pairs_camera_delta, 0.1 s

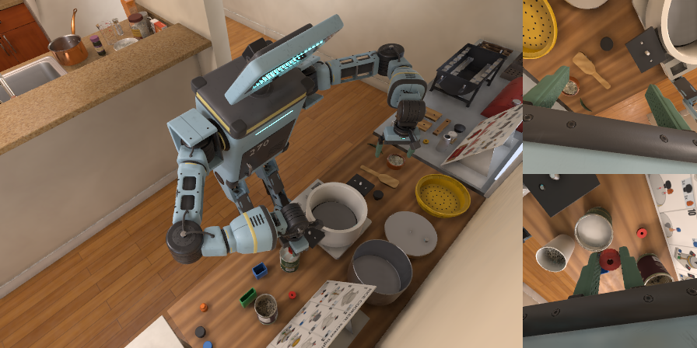R 108 258 1060, 7 61 79, 46 68 -57, 27. L 497 -76 1159, 6 62 78, -100 -2 9, 105. Base. Camera 1209, -7 -61 -79

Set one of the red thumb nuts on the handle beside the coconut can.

R: position x=+31 y=-41 z=+13 rotation rx=-0.5 ry=-4.3 rz=-5.5 grip=-27 | L: position x=+0 y=+0 z=-1 rotation rx=-0.1 ry=+0.0 rz=+0.0 | base forward=+0 left=+0 turn_left=+0.0
